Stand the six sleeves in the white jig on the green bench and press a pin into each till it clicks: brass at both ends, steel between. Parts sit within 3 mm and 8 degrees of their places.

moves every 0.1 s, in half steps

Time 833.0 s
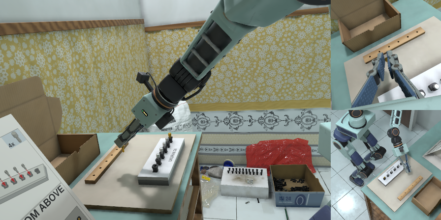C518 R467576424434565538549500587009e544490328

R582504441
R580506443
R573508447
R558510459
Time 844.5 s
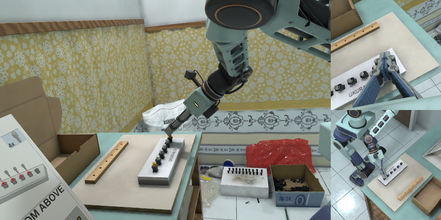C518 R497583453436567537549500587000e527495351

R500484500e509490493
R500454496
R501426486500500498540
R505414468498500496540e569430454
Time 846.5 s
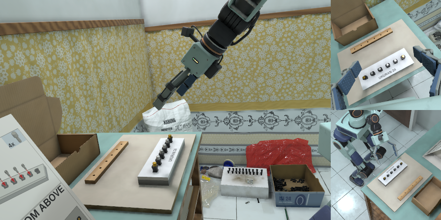C518 R499554437440572535550500587125e555476330

done
